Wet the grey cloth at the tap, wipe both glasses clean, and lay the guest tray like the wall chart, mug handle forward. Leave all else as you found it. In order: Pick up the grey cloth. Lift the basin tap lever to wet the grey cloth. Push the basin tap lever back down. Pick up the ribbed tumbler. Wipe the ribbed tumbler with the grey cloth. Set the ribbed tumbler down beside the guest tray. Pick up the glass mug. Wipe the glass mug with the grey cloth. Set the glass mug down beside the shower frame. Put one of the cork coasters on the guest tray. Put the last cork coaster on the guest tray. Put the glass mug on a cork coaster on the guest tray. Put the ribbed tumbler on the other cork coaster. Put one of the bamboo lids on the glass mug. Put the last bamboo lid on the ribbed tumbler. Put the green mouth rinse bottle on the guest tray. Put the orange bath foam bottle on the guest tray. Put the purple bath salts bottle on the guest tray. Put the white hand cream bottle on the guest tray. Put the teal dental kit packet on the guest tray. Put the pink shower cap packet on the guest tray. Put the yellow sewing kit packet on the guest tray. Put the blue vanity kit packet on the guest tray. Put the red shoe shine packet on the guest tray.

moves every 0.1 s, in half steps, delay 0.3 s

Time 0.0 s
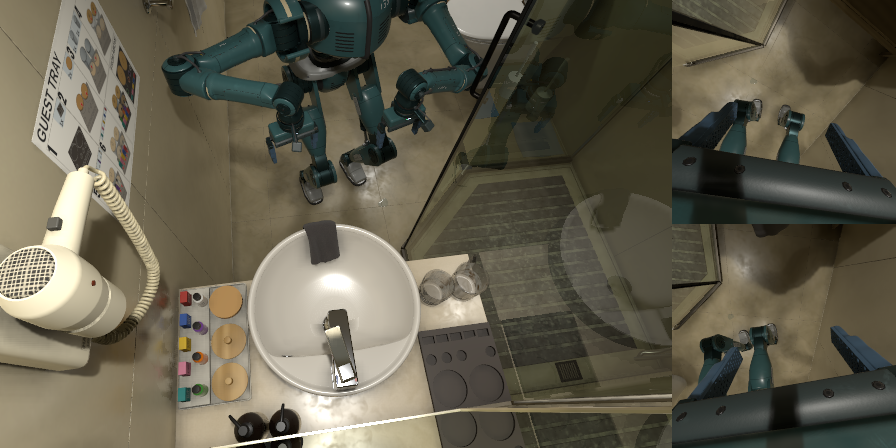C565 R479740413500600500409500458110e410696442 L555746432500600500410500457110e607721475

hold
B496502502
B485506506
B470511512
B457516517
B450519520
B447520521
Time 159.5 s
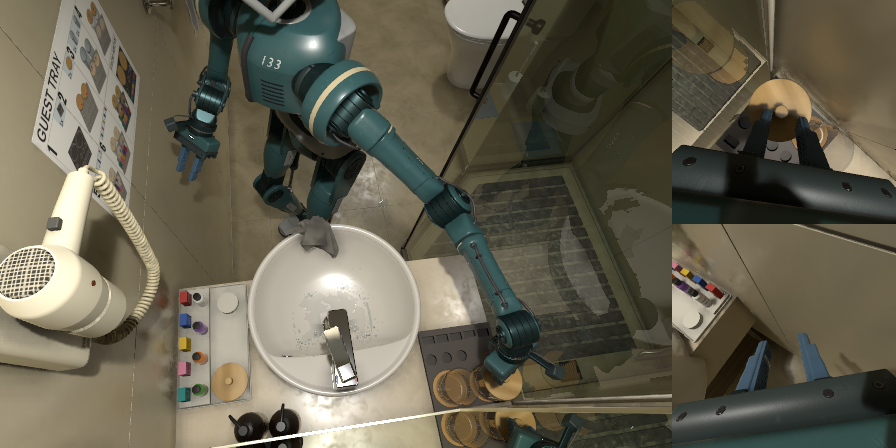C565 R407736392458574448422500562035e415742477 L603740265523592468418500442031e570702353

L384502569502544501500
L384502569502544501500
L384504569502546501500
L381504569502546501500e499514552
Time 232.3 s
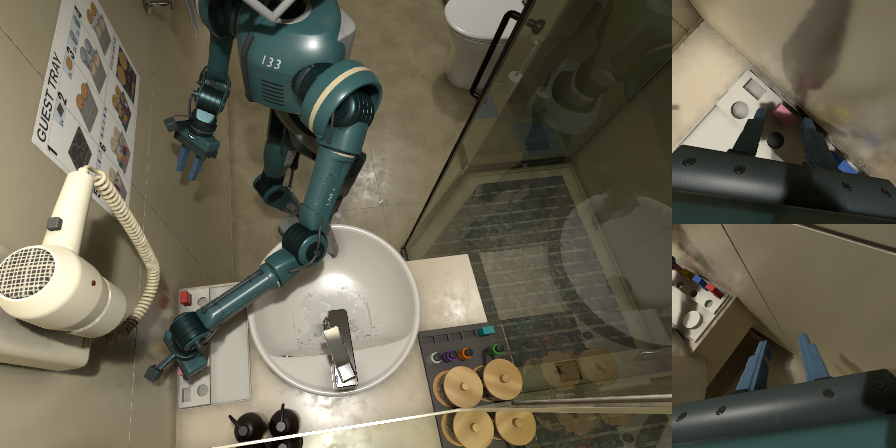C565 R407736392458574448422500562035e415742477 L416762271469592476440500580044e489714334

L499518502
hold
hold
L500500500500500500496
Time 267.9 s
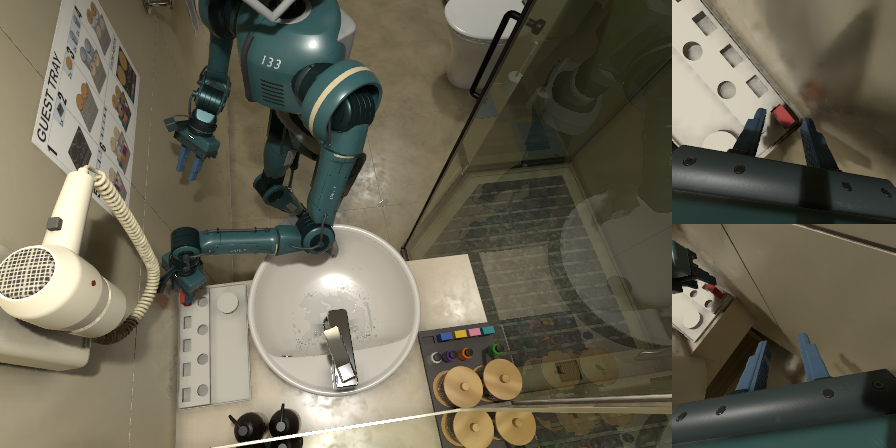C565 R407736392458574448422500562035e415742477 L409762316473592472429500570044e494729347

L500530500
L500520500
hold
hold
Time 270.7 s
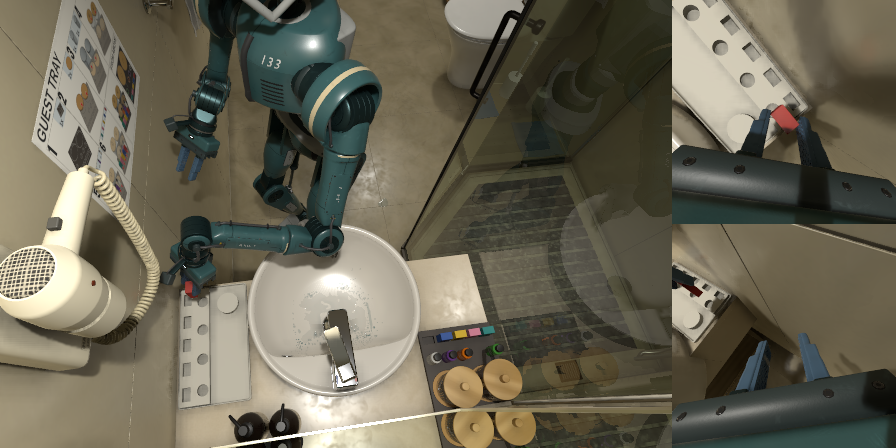C565 R407736392458574448422500562035e415742477 L420750318473592472428500570034e500729346

L637486498504490495500e635462485
L637484498504490495500e650432480
L637484498505490494500e645428501
L636486496505488494500e629446535
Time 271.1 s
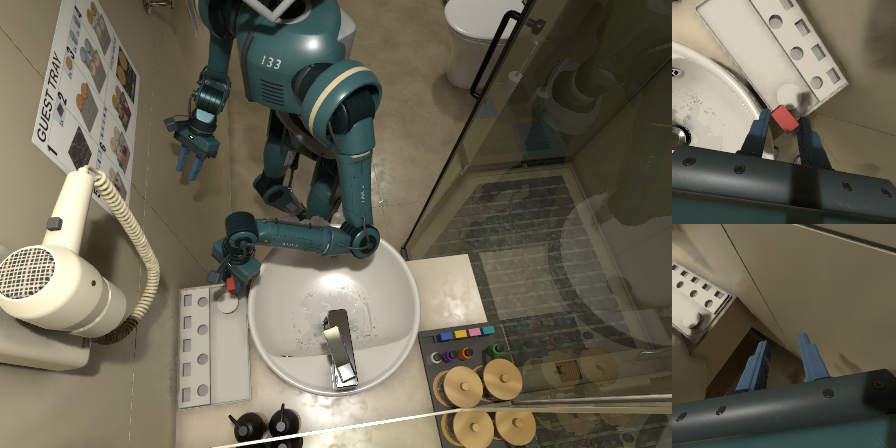C565 R407736392458575448422500562035e415742477 L448744318476594474425499566034e521729344

L637486495504486495500e611470565
L637488489504480495500e588490585
L638490482504474495500e574490588
L637492476501468496500e564486585
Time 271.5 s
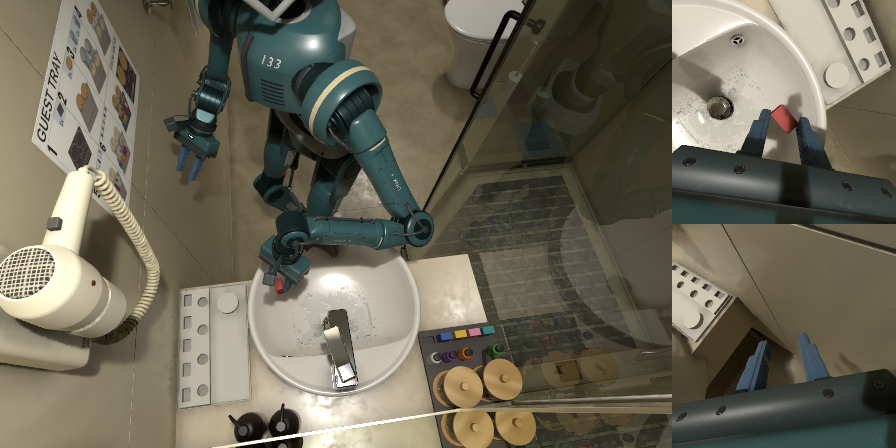C565 R407736392458574448422500562035e415742478 L477740317481595475420500559034e552716346

L637494471498460496500e545494582
L635494464497454497500
L632496458497448497500
L624500455497444497500
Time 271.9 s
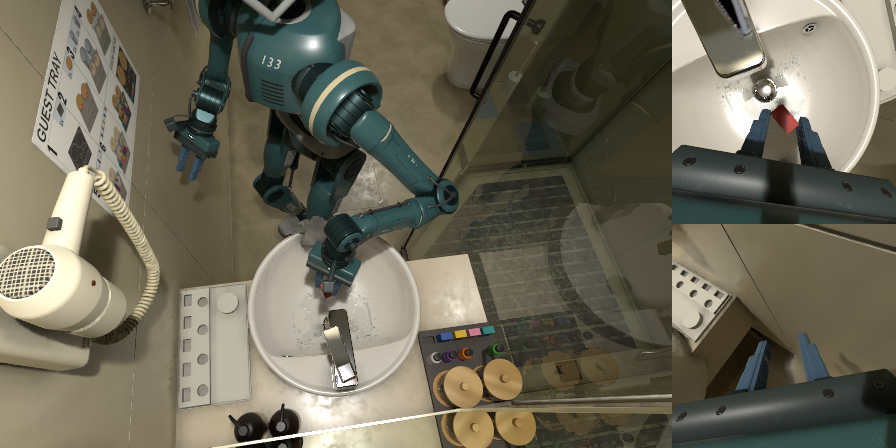C565 R407736392458575448422500562035e415742478 L505738313488596473409500542034e569714364

L616502455495444496500
L609504454494442498500
L603504455493442499500
L600504455493442499500
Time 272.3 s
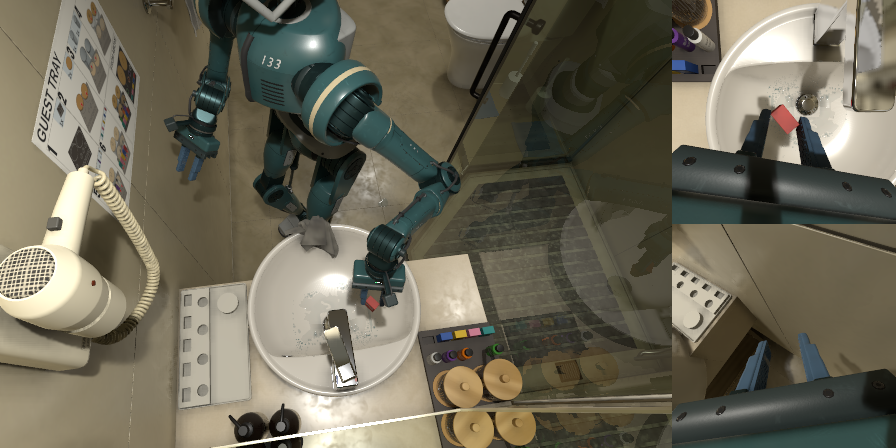C565 R407736392458574448422500562035e415742477 L532737304500595469400501505034e572716377

L599508456496442499500e499496483
L596524459496442499500
L588546466494444498500
L562580480494456498500
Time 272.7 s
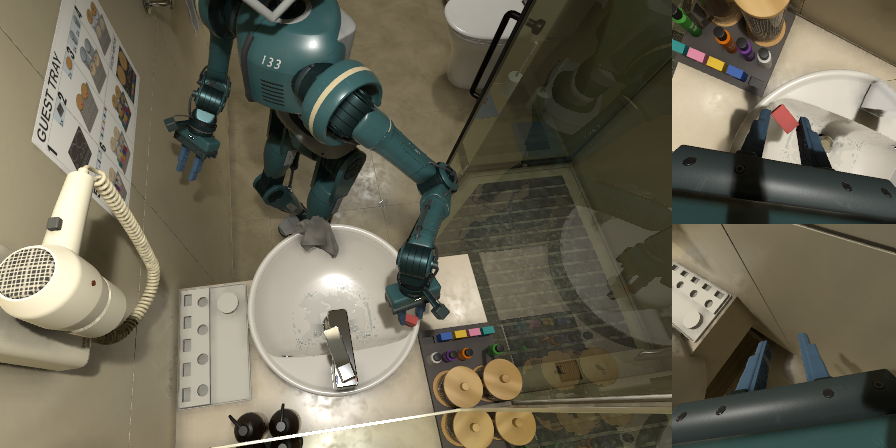C565 R407736392458574448422500562035e415742477 L554737294514593467407501464034e571717377

L538604496497468497500
L519598503500480497500
L507574504498490499500
L502542504
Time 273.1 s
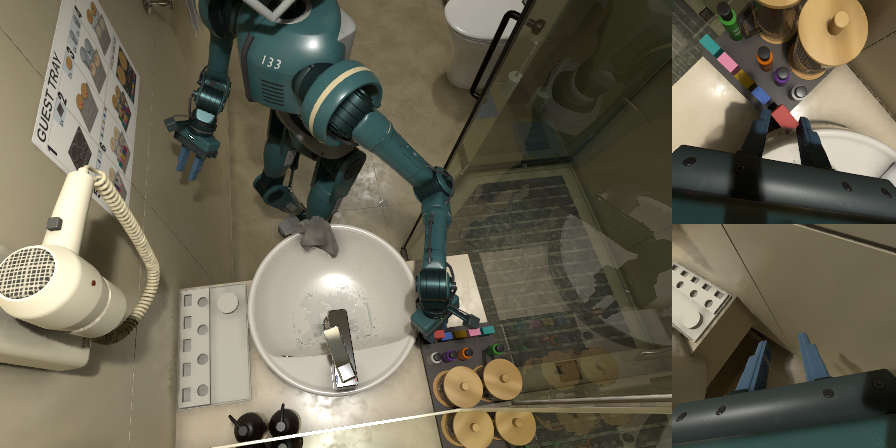C565 R407736392458575448422500562035e415742477 L570750289526592471425500434034e569719375

hold
hold
hold
L499504502489500491500e503502518
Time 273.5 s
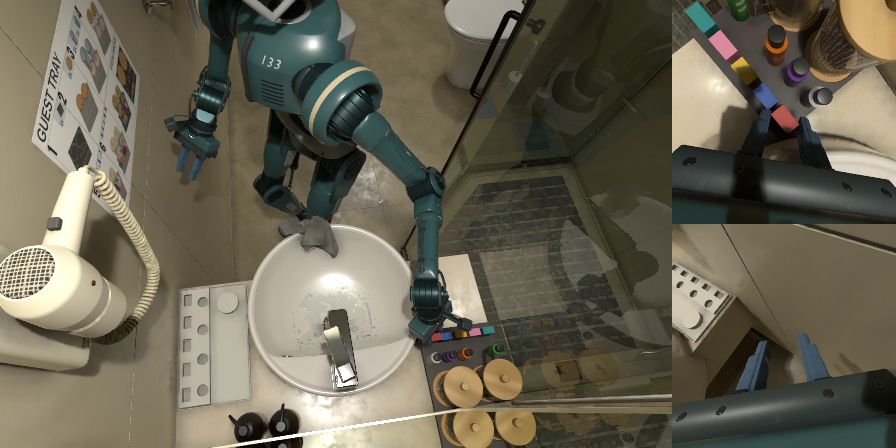C565 R407736392458574448422500562035e415742477 L572763289528592473430500429034e565724378

L496506505482498484500
L496508505485500490500
L498506499
L500506500
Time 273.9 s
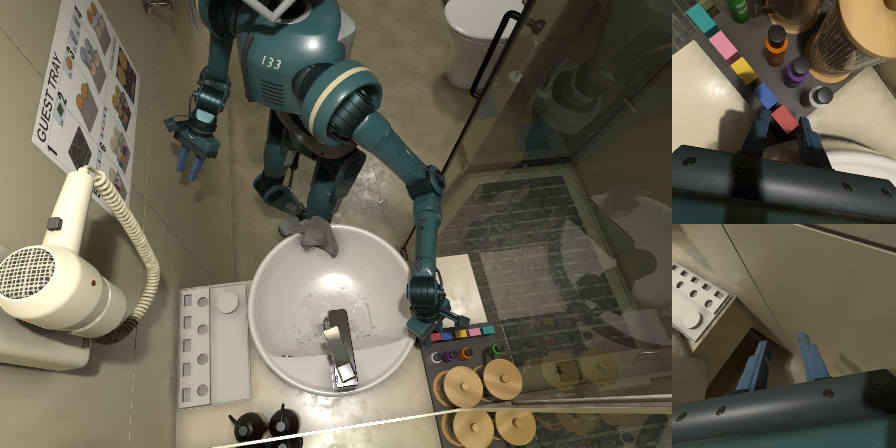C565 R407736392458575448422500562035e415742477 L571764290532589468430500429034e565724380

L496504502
L493502505
L492502506
L497502503
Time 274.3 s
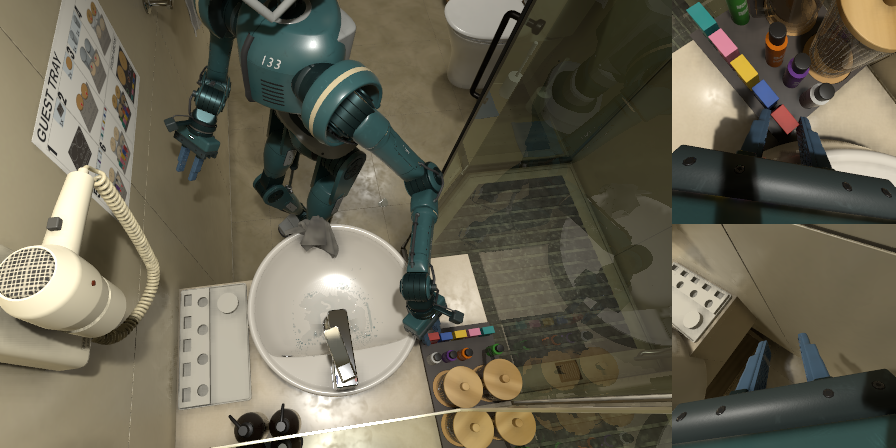C565 R407736392458574448422500562035e415742477 L571765290535587464430499429034e565725383

L500504500
L503508497506500502500
L504508495510500506500
L503504497508500507500
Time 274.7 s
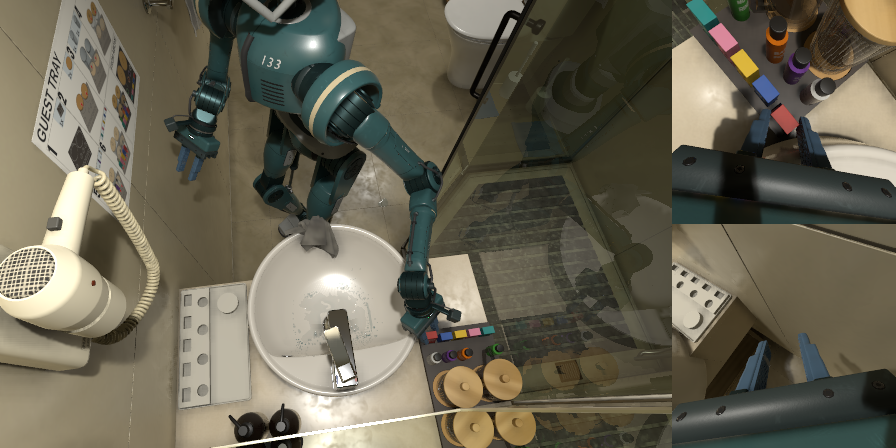C565 R407736392458574448422500562035e415742477 L570765291535587464430498429034e564726384

hold
hold
L500500500500500500510
L500500500500500500508
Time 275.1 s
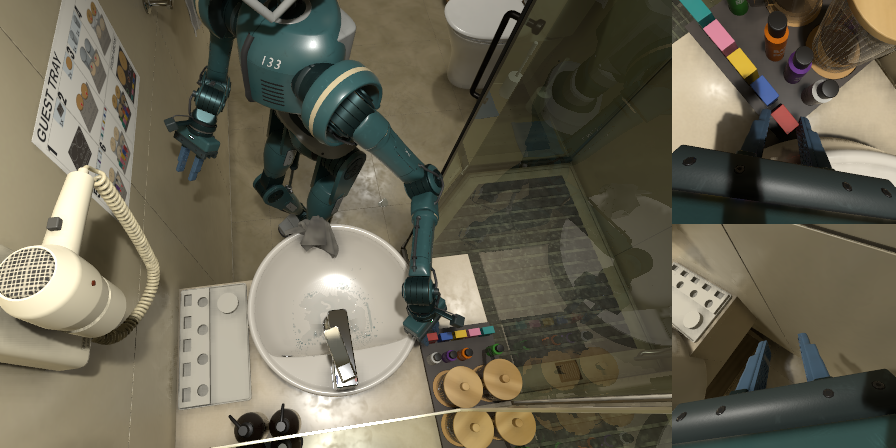C565 R407736392458574448422500562035e415742477 L570766290532589468430500429034e565725381

hold
hold
L502496501
L502470507
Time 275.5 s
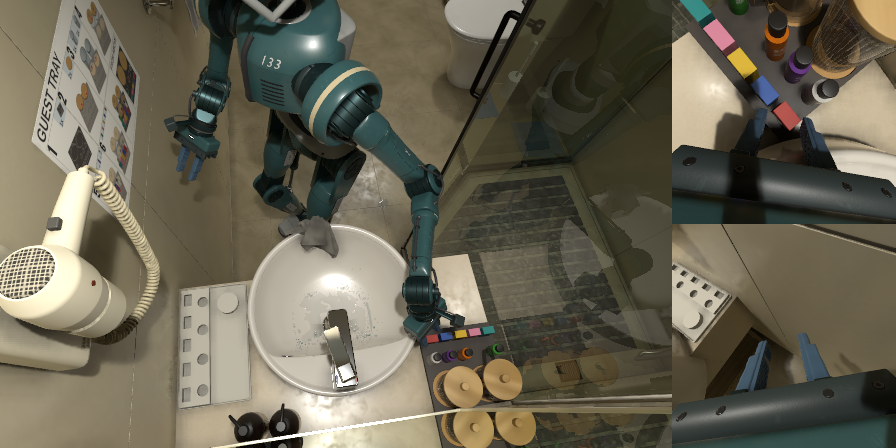C565 R407736392458574448422500562035e415742477 L570766290532589468430500429042e565725381

L504438514
L506412529498504499500
L507396543497510497500e531472532
L509394550495522493500
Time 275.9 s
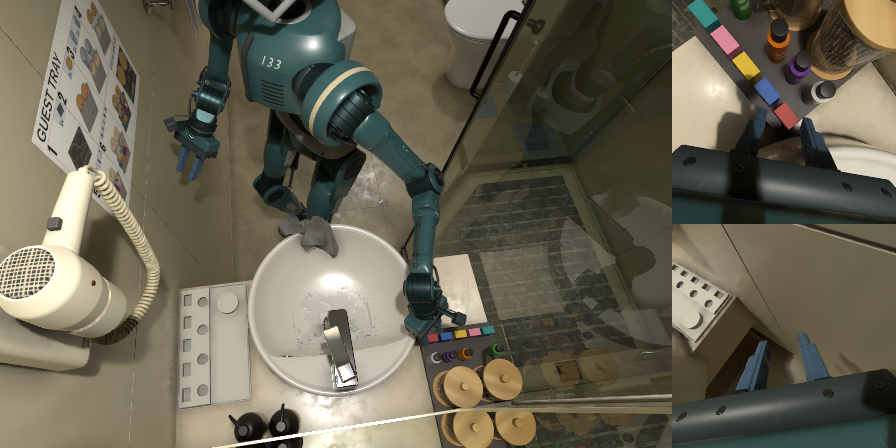C565 R407736392458575448422500562035e415742477 L571762291532589468430499429042e565725382

L509408550491532492500
L511450552491536492500
L510490556491534492500
L507506556494520495500
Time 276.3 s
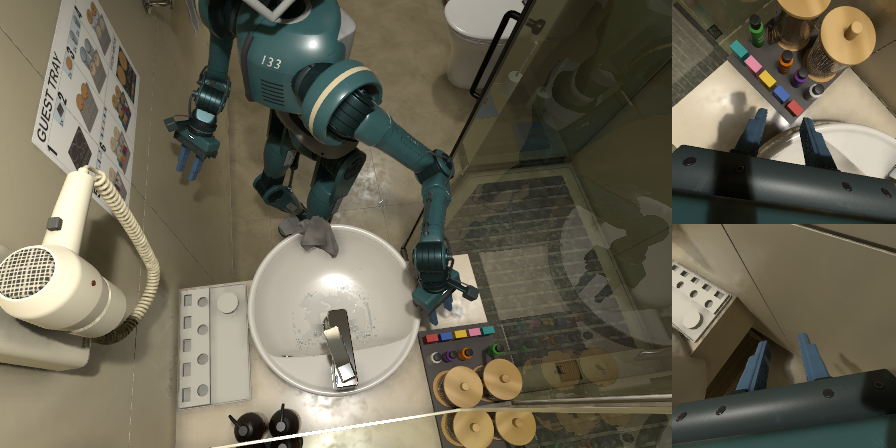C565 R407736392458574448422500562035e415742477 L572740300530587461422500438042e571719388

L505506552e478508565
L502504531500502500500e481512534
hold
L500502500
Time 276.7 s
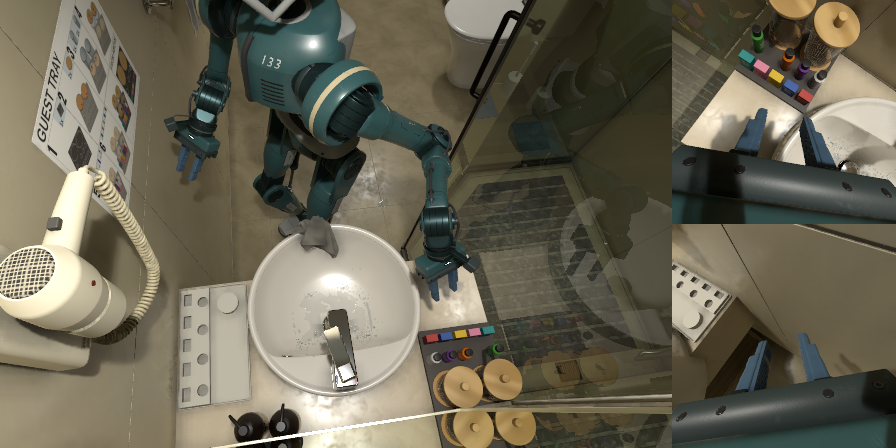C565 R407736392458574448422500562035e415742477 L574737312526584452411500454042e571717407

hold
hold
hold
hold
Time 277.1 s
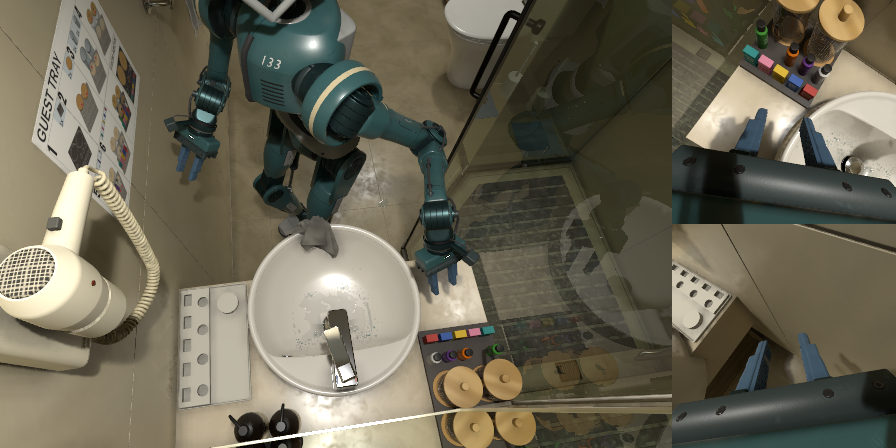C565 R407736392458575448422500562035e415742477 L574737315525584451411500454042e568719411

hold
hold
hold
hold
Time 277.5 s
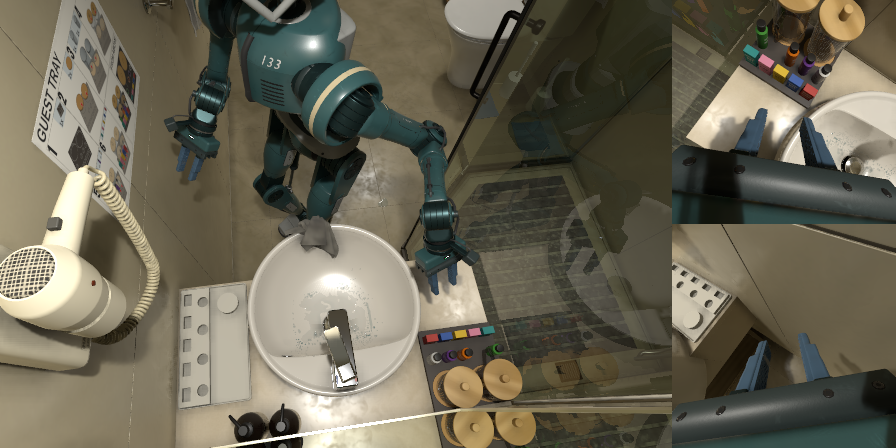C565 R407736392458574448422500562035e415742477 L574737315525584451411500454042e568719411

hold
hold
hold
hold
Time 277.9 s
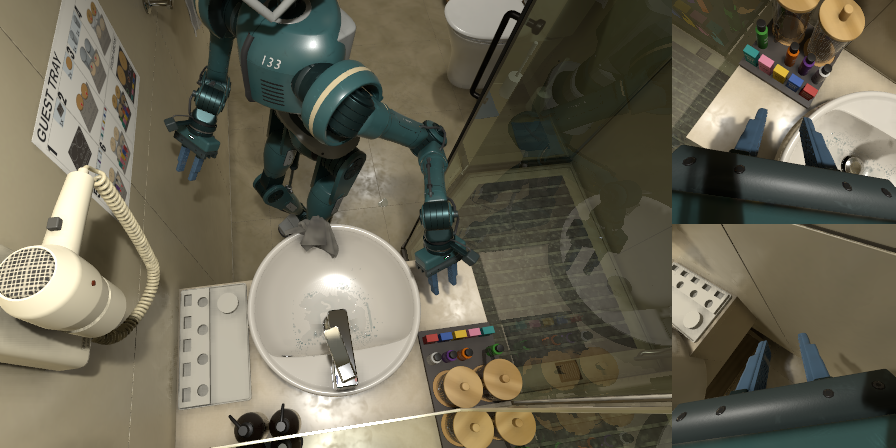C565 R407736392458574448422500562035e415742477 L574737315525584451411500454042e568719411

hold
hold
hold
hold
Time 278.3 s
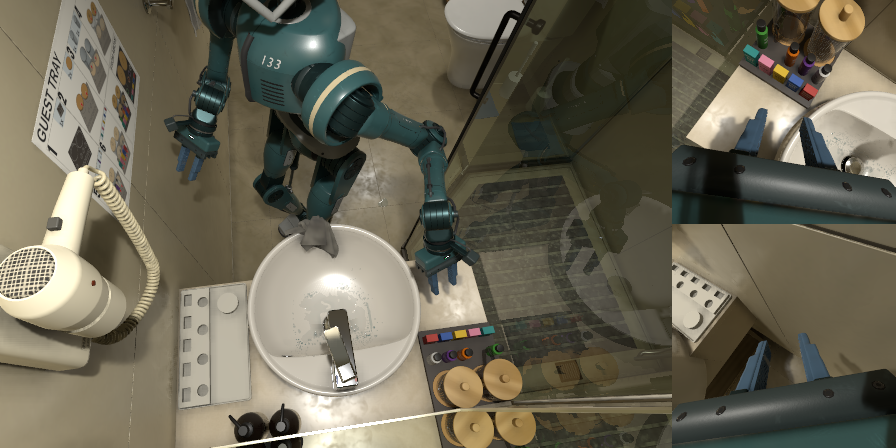C565 R407736392458574448422500562035e415742477 L574737315525584451411500454042e568719411

done
